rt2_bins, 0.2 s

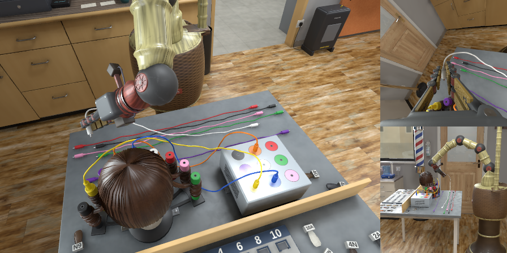R 566 -291 243, -40 -69 -61, -52 72 -47, 12. Base. Camera 1037 -115 674, -66 14 -74, 23 97 -2

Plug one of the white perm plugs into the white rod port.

0 138 159 133 111 172 184 255 128 128 128
